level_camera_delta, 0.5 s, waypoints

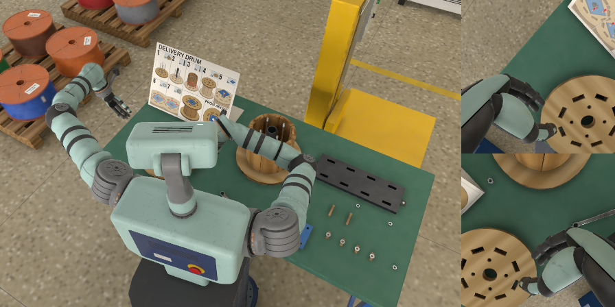R -121 1101 813, -76 51 41, 44 86 -25, 31, tips 13 18 104, 18 61 105, 4 61 105. L -433 1105 979, 76 50 -41, 44 -87 -24, 30, tips 13 -18 104, 18 -61 105, 3 -61 105. Base. Camera 1289, -1 82 57, 100 1 0

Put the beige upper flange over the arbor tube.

R504498496500500500499t500500500i500499500 L504496496501500500501t500500500i500500500m500499500 B504510487
